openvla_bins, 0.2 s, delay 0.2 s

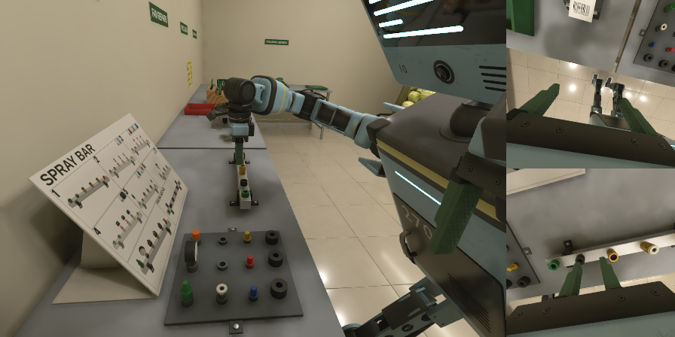R -46 -34 804, -3 90 43, -11 -43 90, 33. L 187 94 183, -3 91 42, -10 -42 90, 110. Base. Camera 1303, 4 -91 -42

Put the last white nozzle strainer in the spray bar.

127 150 96 128 128 128 77 128 128 128 128 128 128 255 128 128 128
